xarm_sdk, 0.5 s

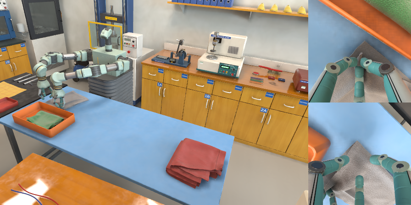R 614 -210 72, 0 0 -100, -99 -13 0, 47, tips 0 -31 147, 27 15 147, -28 15 147. L 629 -42 37, 8 2 -100, 89 -46 7, 5, tips 0 9 147, 9 -6 148, -10 -6 148. Base. Camera 1616 1232 940, -79 -36 -50, -45 89 5
right.set_servo_cartesian([613.7, -209.8, 71.6, -180.0, -0.1, -82.6])
right.set_gripper_position(282)
right.move_thumb(0.0, -31.5, 146.7)
right.move_index(27.5, 15.4, 146.9)
right.move_middle(-27.5, 15.5, 146.5)
left.set_servo_cartesian([628.5, -42.4, 37.4, 176.2, -3.1, 62.9])
left.set_gripper_position(28)
left.move_thumb(0.0, 8.5, 147.3)
left.move_index(9.0, -6.1, 147.6)
left.move_middle(-9.6, -6.2, 147.9)
base.move(0.0, 0.0, 0.0)

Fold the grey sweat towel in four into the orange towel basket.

right.set_servo_cartesian([614.0, -209.9, 71.4, -180.0, -0.1, -82.6])
right.set_gripper_position(281)
right.move_thumb(0.0, -30.8, 146.7)
right.move_index(27.7, 15.4, 146.8)
right.move_middle(-27.7, 15.5, 146.5)
left.set_servo_cartesian([648.9, -26.7, 36.3, 171.2, -7.4, 63.6])
left.set_gripper_position(294)
left.move_thumb(0.0, -25.7, 121.7)
left.move_index(-30.8, 17.6, 107.6)
left.move_middle(31.7, 18.5, 106.3)
base.move(0.0, -0.2, 0.0)
